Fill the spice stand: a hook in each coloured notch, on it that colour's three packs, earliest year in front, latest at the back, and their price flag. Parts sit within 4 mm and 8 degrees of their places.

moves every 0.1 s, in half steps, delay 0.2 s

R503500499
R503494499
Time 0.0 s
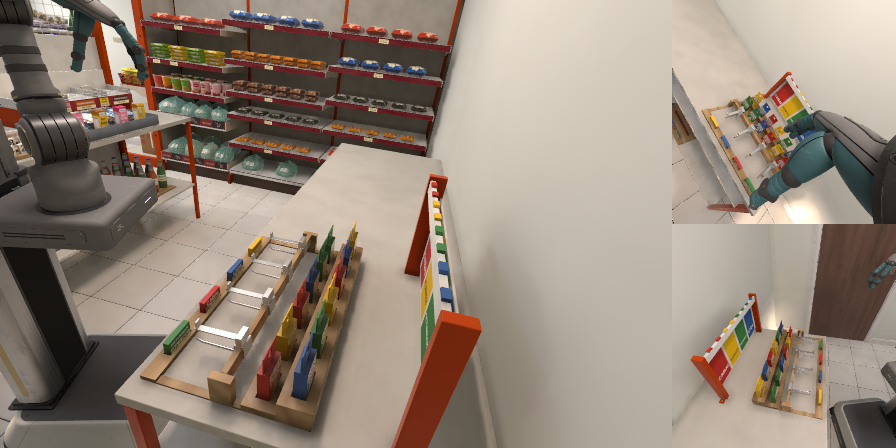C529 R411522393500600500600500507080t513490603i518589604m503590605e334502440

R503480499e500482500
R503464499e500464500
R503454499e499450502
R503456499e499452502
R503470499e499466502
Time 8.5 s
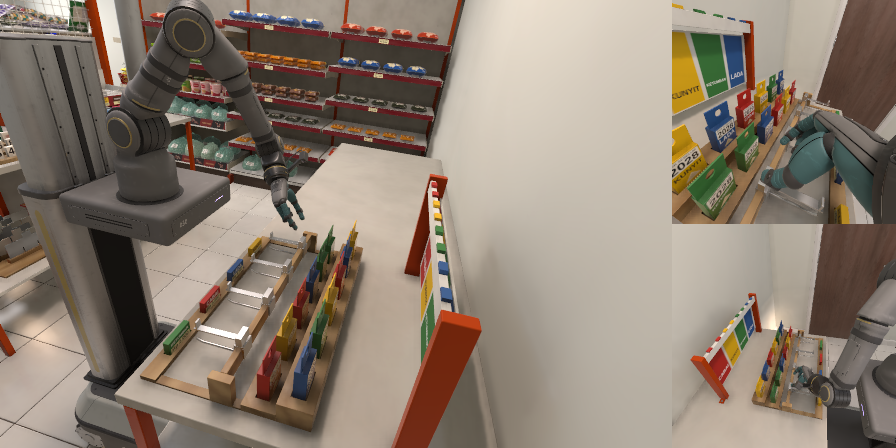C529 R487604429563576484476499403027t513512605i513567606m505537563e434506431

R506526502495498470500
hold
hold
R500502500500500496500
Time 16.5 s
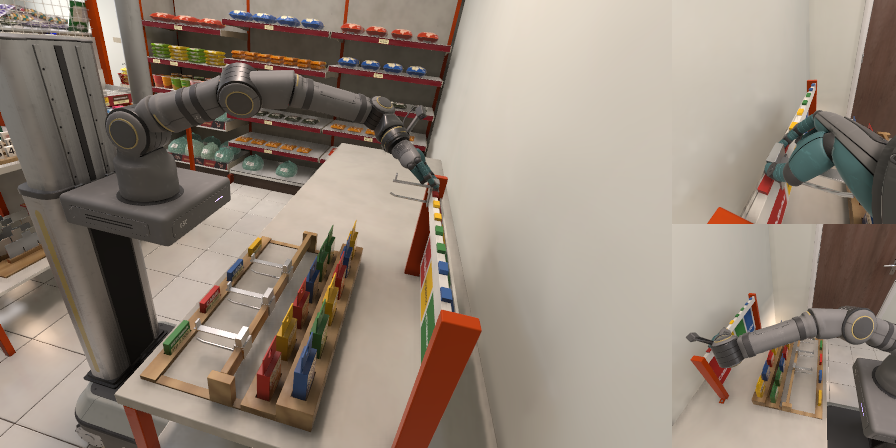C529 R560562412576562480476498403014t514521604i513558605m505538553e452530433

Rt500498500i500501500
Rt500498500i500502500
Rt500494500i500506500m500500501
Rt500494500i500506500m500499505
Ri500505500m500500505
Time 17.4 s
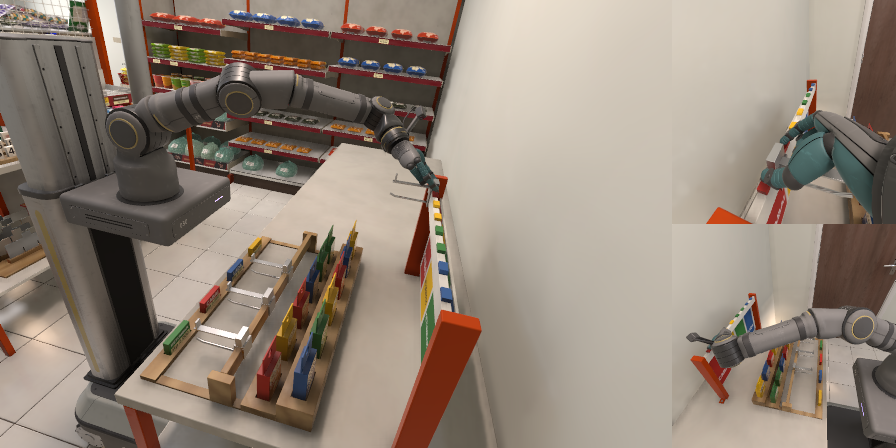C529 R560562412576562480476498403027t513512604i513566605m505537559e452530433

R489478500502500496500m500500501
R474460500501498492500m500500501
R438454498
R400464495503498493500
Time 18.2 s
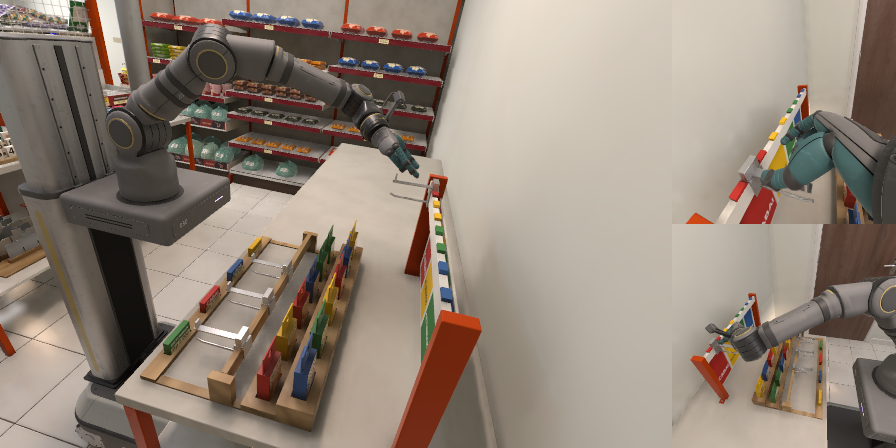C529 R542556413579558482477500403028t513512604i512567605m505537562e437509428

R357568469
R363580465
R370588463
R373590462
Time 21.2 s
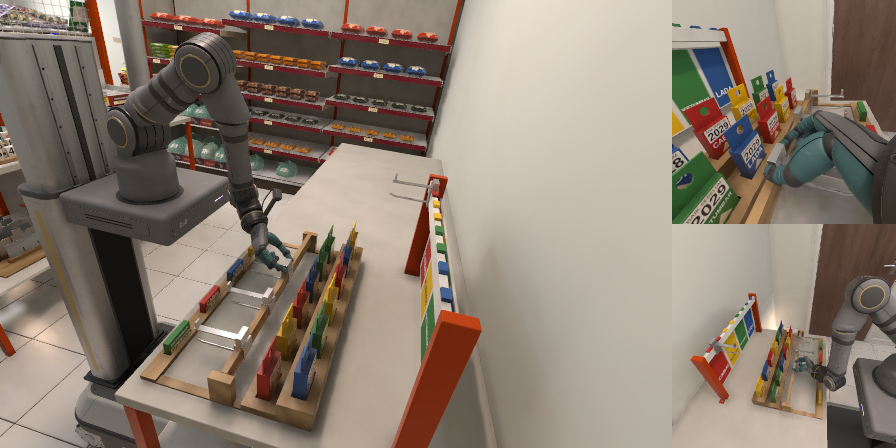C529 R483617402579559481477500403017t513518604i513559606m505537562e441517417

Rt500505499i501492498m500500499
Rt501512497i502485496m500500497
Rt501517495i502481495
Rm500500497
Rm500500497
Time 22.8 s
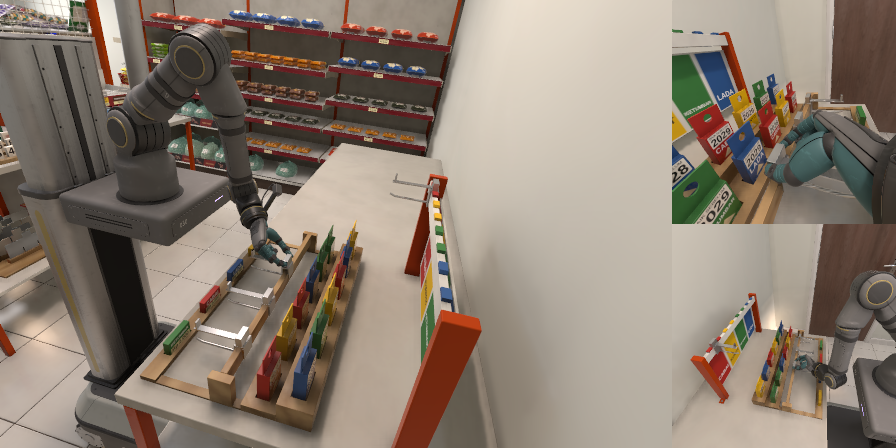C529 R483611402579559481477500403015t513520604i512557605m505537553e434510419

R543374490
R562374487
R580384484
R597394480
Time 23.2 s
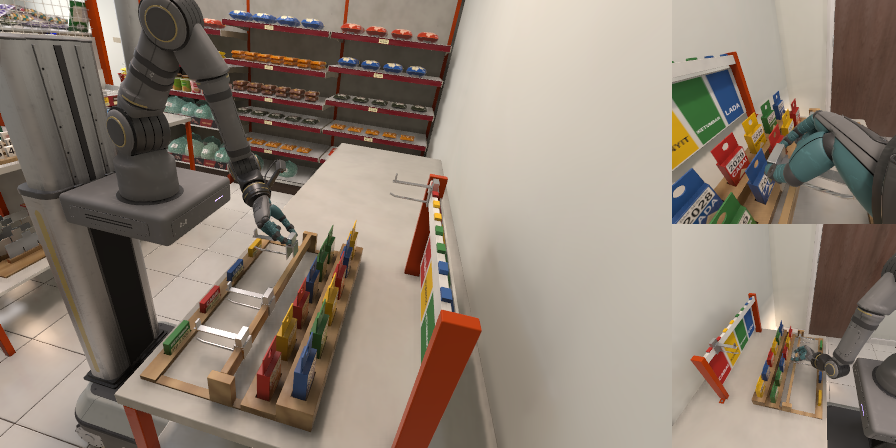C529 R487594401579559481477500403015t513520604i512557605m505538553e419498427

R609406478
R617412475
R619418474
R622420473
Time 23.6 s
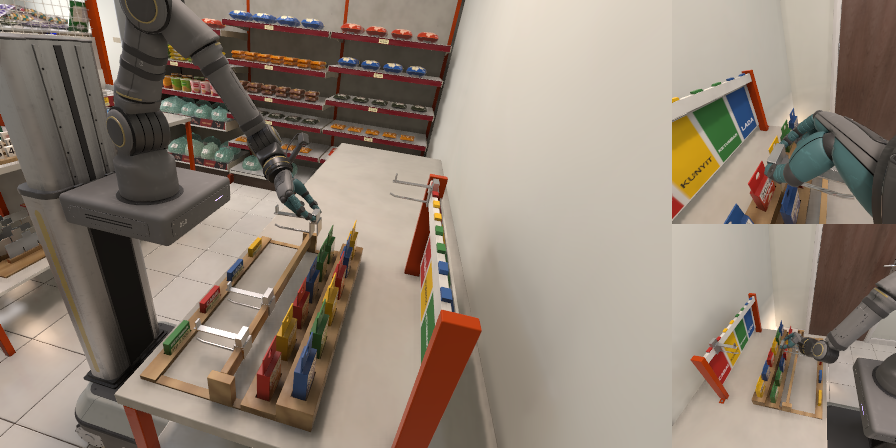C529 R501578398579559481477500403015t513520604i512557605m505538553e415496428

R620422472
R620422472e554534468
R620424472
R621430470
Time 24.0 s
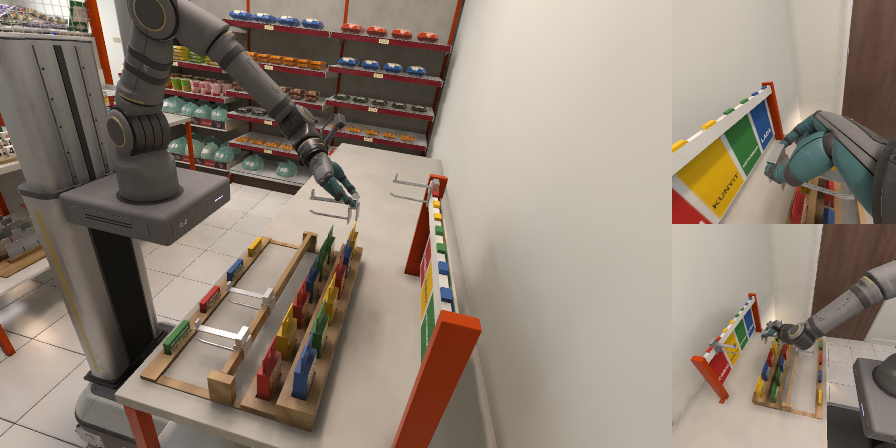C529 R520565393579559481477500403015t513520604i512557605m505538553e422500425

R618446471
R613464473
R594484478
R572496482
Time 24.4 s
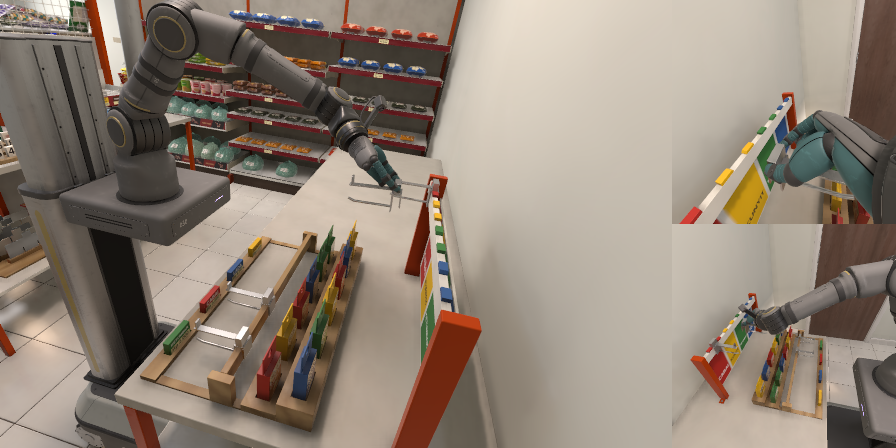C529 R539555389578559481477500403015t513520604i512557605m505538553e433508420

R543500490
R522500494
hold
hold
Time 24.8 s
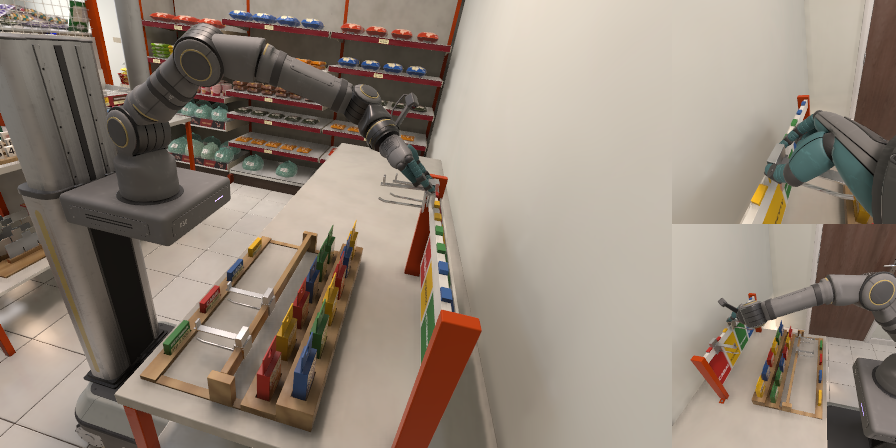C529 R550554386578559482477500403015t513520604i512557605m505538553e440516419

R501500498
hold
R501500498
R507498499498500504500
R516498498496502505500
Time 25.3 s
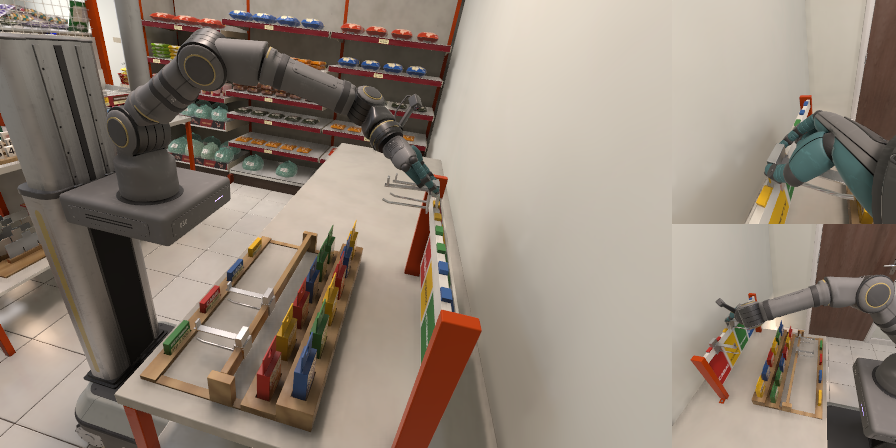C529 R551554386579559481477500403015t513520604i512557605m505538553e441516419

R520498498495502507500
R521502496495502507500
R516508498
R508518497
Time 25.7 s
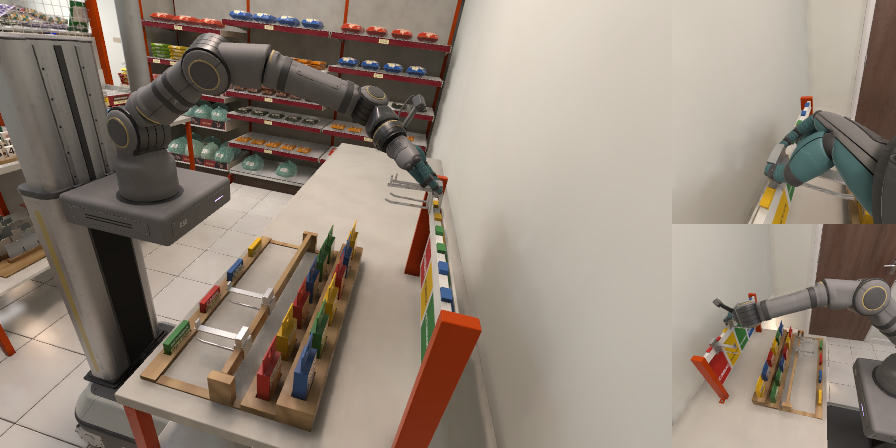C529 R553554386577560480476498403015t513520604i512557605m505538553e444520420

R503526499
R498532499
R497536501
R497536501
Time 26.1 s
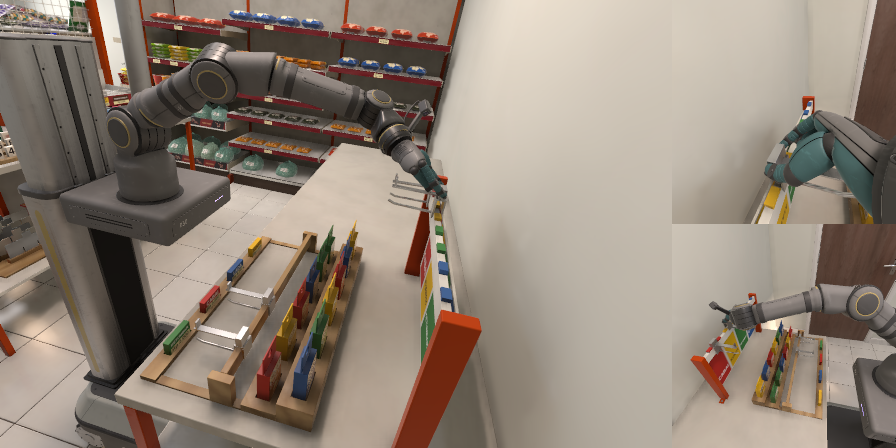C529 R554557385576561479476496403015t513520604i512557605m505538553e445522420

R498526499
hold
hold
hold
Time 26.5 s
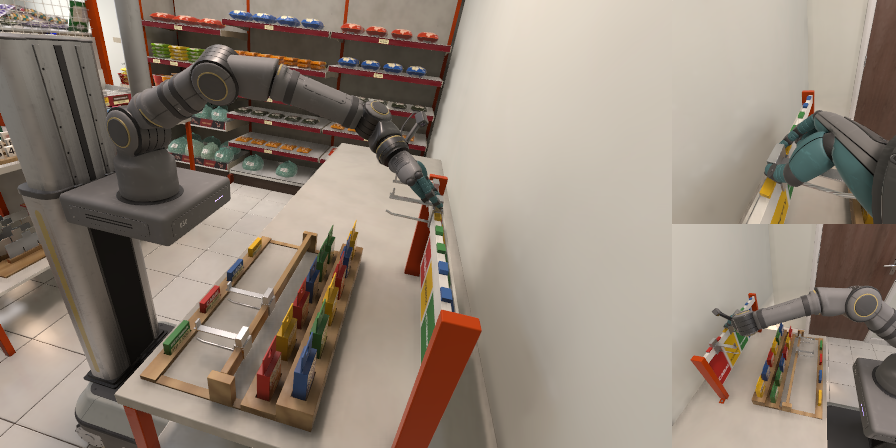C529 R554562385576561479476496403015t513520604i512557605m505538553e446522420

hold
R500502500t500513497i502487497
Rt500504499i501496499
Rt500499500i500501500
Rt500498500i500501500
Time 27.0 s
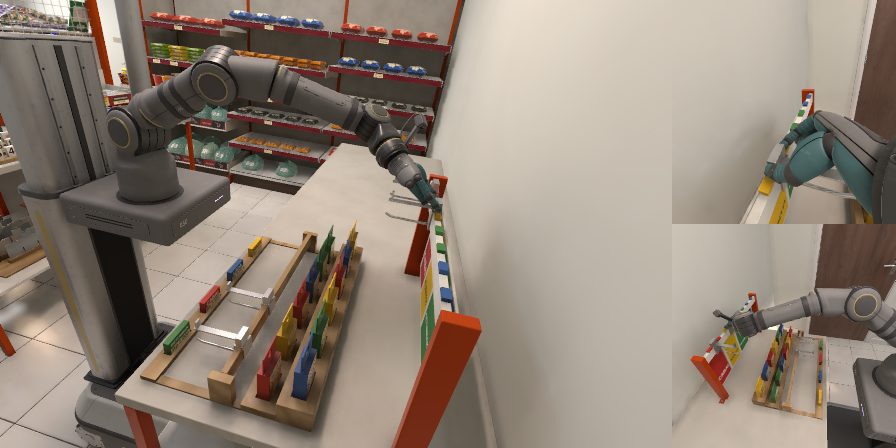C529 R554562385576561479476496403015t513520604i512557605m505538553e446522420

Rt500498500i500501500
Rt499497500i500501500
Rt499494500i500506500m500500501
Rt499491500i500508500m500499505
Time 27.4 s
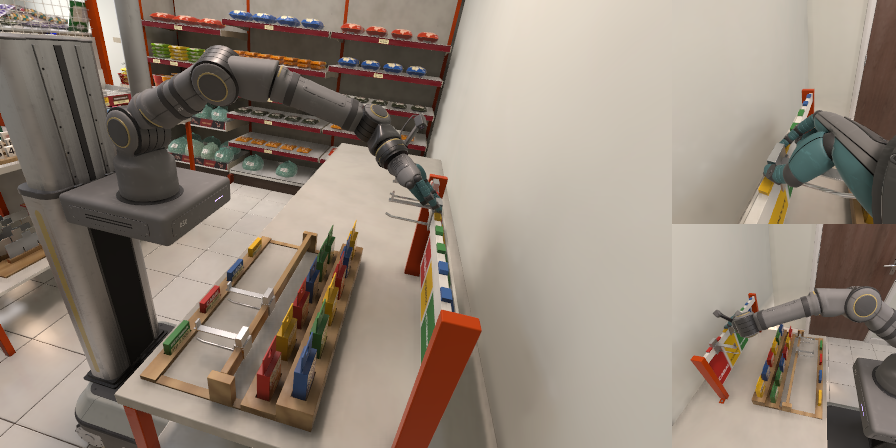C529 R554562385576561479476497403018t514518604i512560605m505538553e446522420

Rt498491500i500506500m500498506
Rt498492500m500499506
Rt498494500m500500505
hold
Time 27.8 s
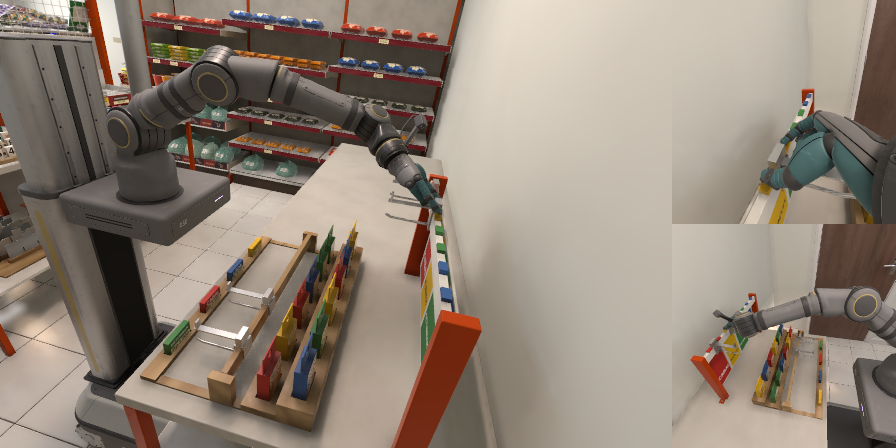C529 R554562385576561479476497403028t514511604i512567605m505536558e446522420

R498498499m500500503
R487480499501500498500t498499500
R472460499504498495500m500500501
R435454499505498493500t499502500
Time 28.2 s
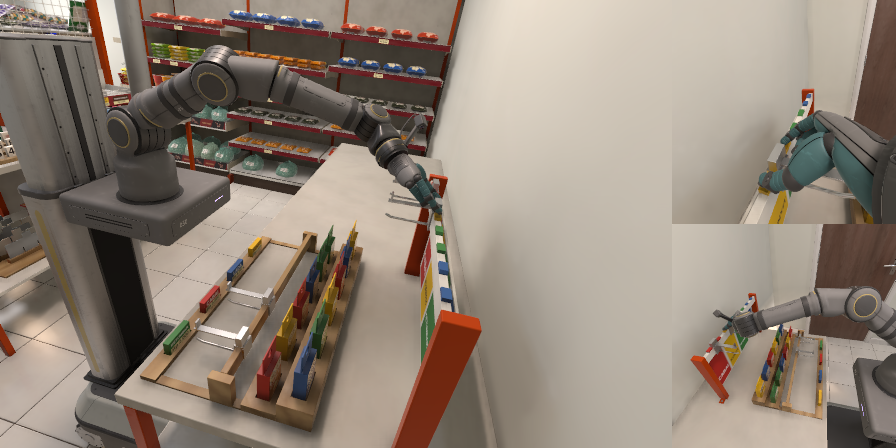C529 R554562386576561479476497403031t513507604i512567605m505536562e445522420

R399462497505498493500t500504500
R369484493t501504500
R353506489
R347530482
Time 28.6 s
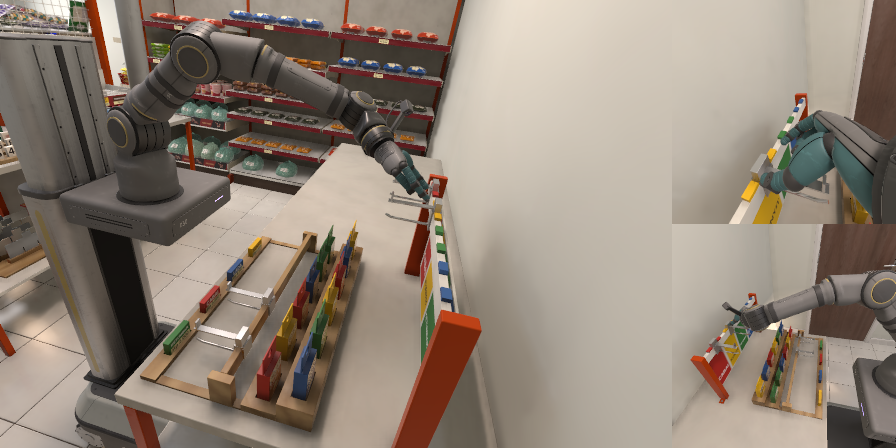C529 R542556386579559482477500403029t512510604i512567605m505536562e434509419

R350550477
R356568471
R365580466
R370588463
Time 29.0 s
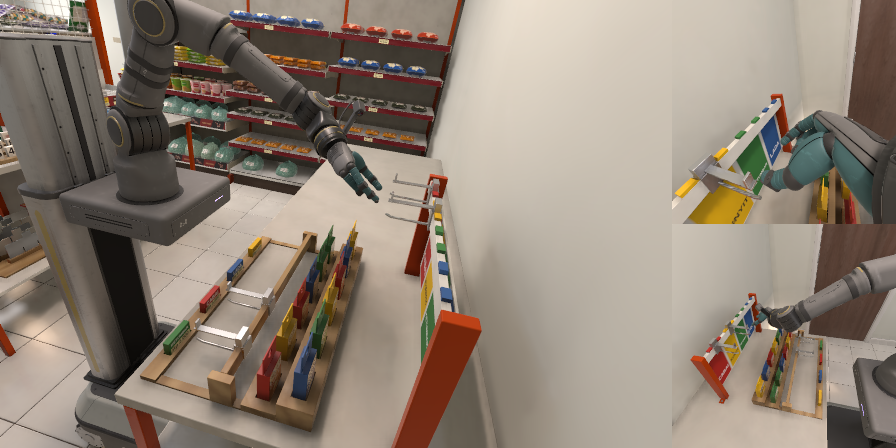C529 R519562384579558482478500403028t513511604i512567605m505536562e418498424

R373590462
R376594464
R378598465
R389608471
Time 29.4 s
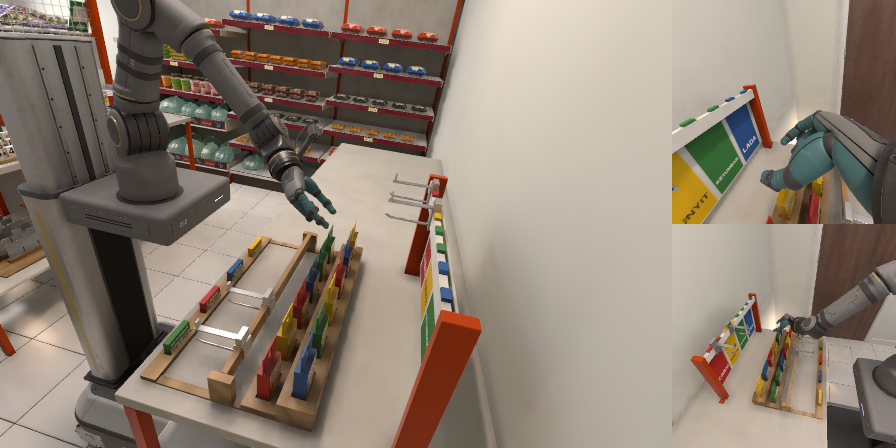C529 R499575378579559481477500403028t513511604i512567605m505536562e412495425

R401618478
R420626490e550544421
R436626497
R455608503
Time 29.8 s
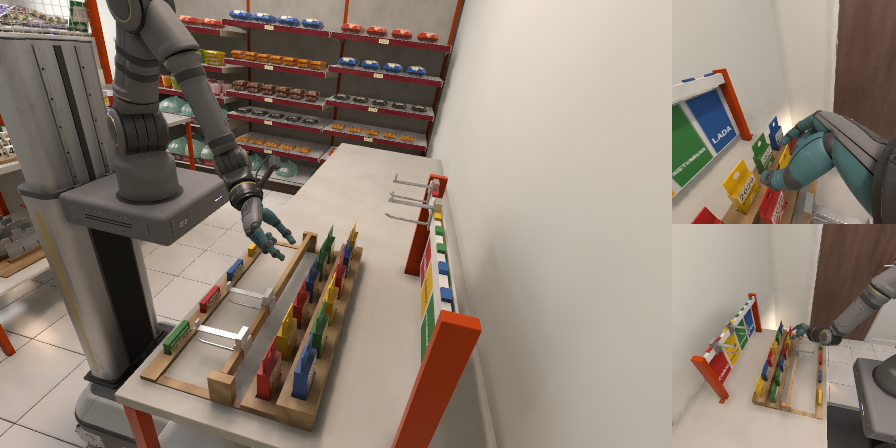C529 R482593375578559481477500403028t513511604i512567605m505536562e415498419

R470584505
R483552504
hold
hold
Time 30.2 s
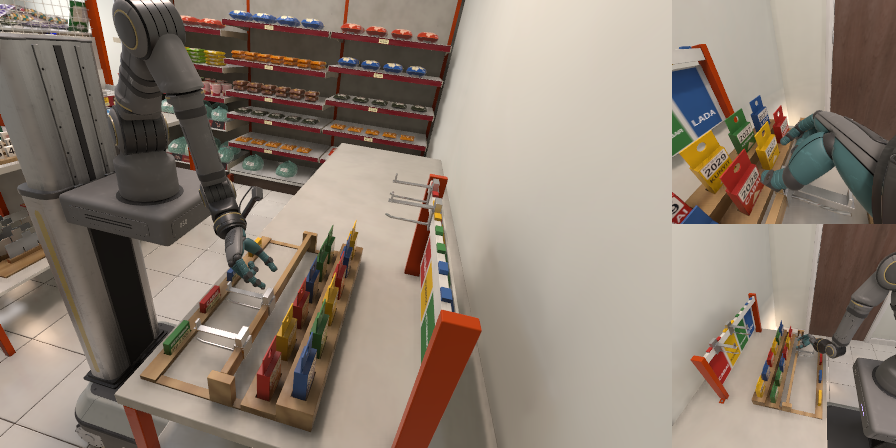C529 R476607375579559482477500403028t513511604i512567605m505536562e423507407

R500504500
hold
hold
R503518499
R504536500
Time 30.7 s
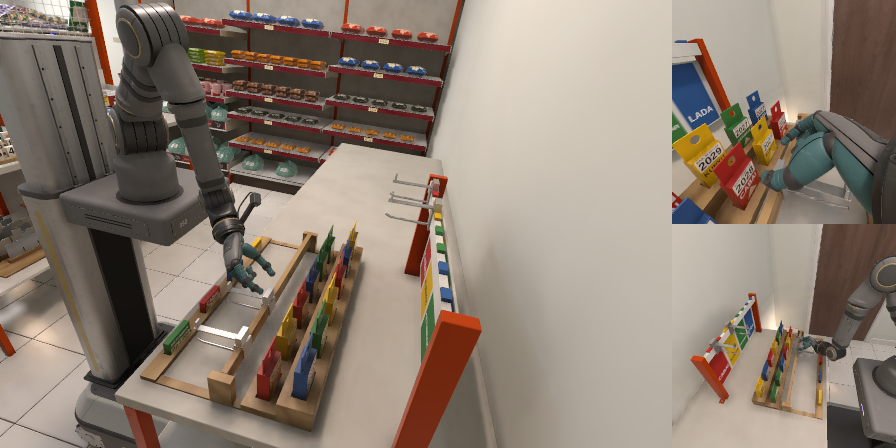C529 R476609376579559482477500403028t513511604i512567605m505536563e424508406

R504548500
R506546500t500503500i500497500
R504534500t500508500i500491500
R503520499t500511500i500489500
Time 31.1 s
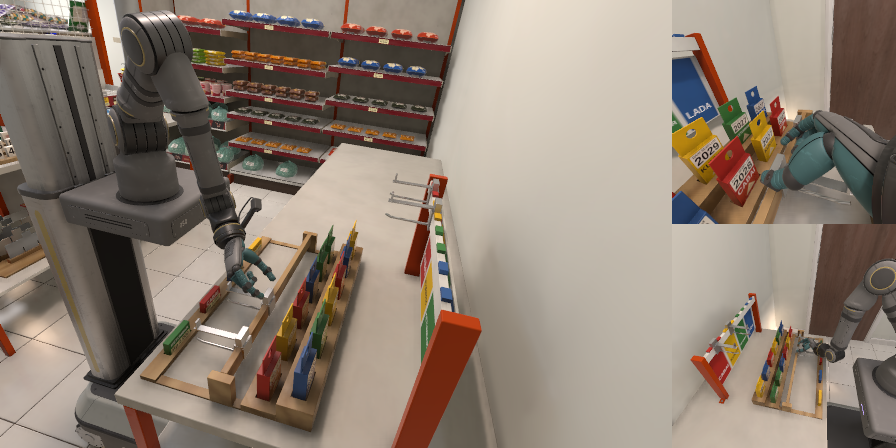C529 R476614376579559481477500403028t513511604i512567605m505536563e427513403

R500510500t500503500i501497500
R500504500t500508499i501493498m500500498
Rt501514497i502486496m500500497
Rt501517496i502483495
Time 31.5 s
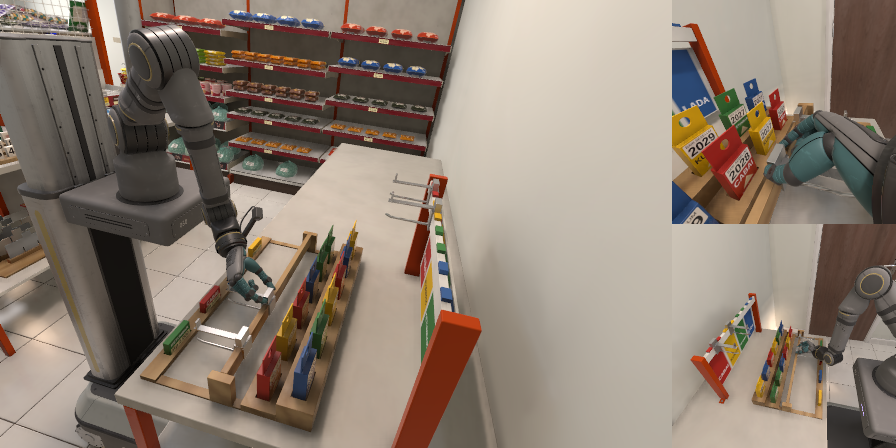C529 R477617376579559481477500403017t513518604i513560606m505536562e429516402

Rm500500497
Rt501517495i502483495m500500497
hold
Rm500500497
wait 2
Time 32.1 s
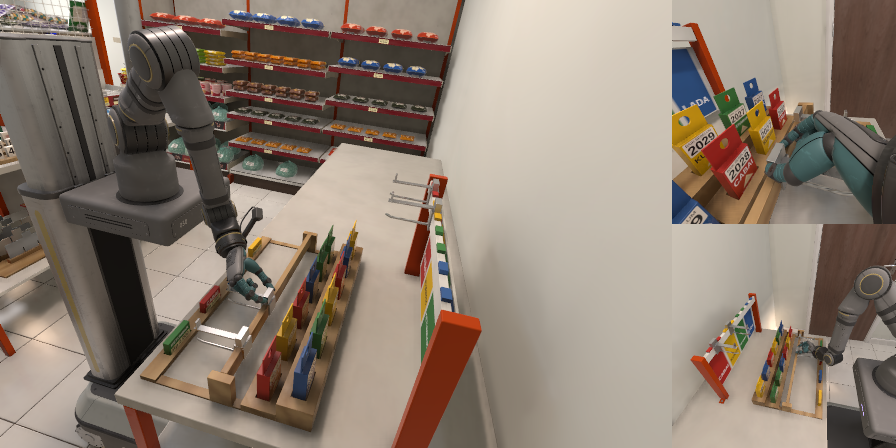C529 R477617376579559481477500403014t513521604i513558605m505537556e429516402

R498480499m500500498
R499460497
R499434497
R501416498m500501499
R512396496
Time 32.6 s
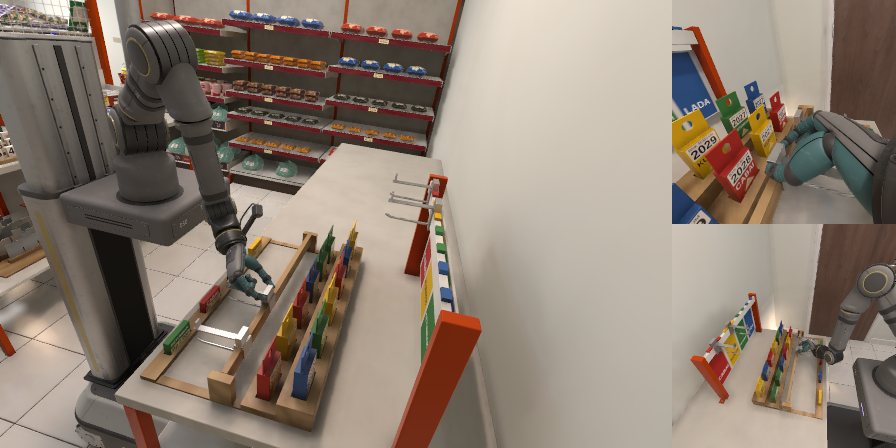C529 R477613375579559481477500403014t512521604i512558605m505537554e426512404

R524382495
R542374492
R561374489
R582384484
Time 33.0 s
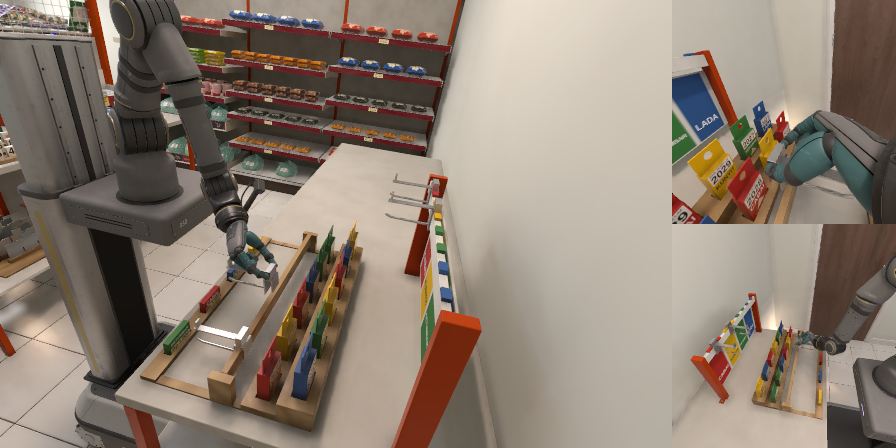C529 R479596374578559481477500403014t512521604i512558605m505537553e416500416

R599394480
R610406476
R617414475
R619418474
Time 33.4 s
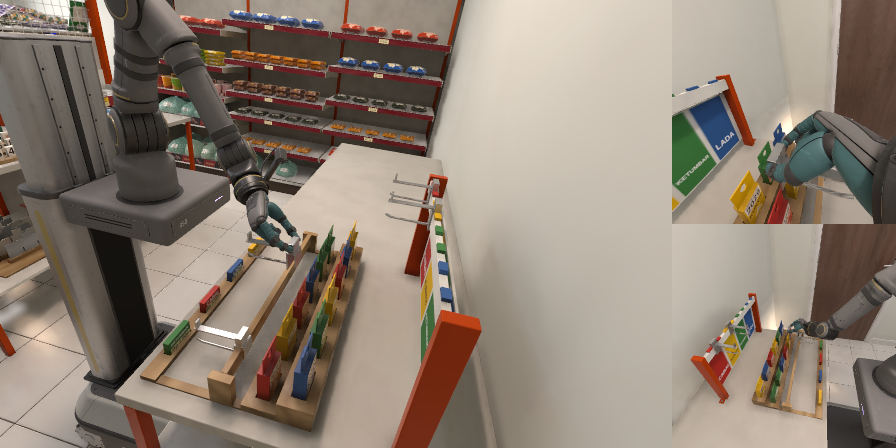C529 R493579371578559481477500403014t512521604i512558605m505537553e411496423

R621420474
R621422474e545526469
R621422474
R621424474
